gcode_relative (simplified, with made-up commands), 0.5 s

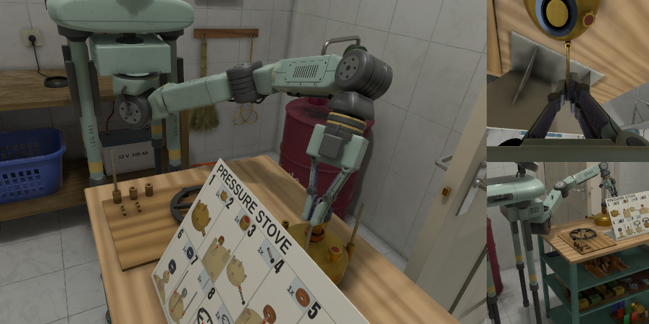R 873 153 207, 21 -39 -90, 88 48 0, 6. Base. Camera 1225 -196 563, -76 43 -49, 46 89 7

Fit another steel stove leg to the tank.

G91 G1 X1.1 Y-0.6 Z-11.0 A0.5 B0.5 C0.0 S0.3
